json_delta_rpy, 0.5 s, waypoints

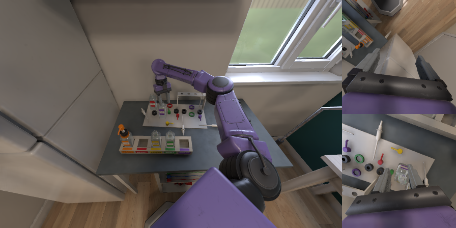R 584 -362 179, -20 4 -98, 18 98 0, 44. L 379 250 534, 0 0 -100, 0 100 0, 94. Base. Head -38 46. Camera 114 -49 653, 55 -43 -72, -61 -79 0

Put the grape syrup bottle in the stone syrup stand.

{"right": {"position": {"x": 33.3, "y": -4.5, "z": 4.1}, "rotation": {"roll": 0.2, "pitch": 0.0, "yaw": 19.2}}, "left": {"position": {"x": 0.1, "y": 0.0, "z": 0.0}}}
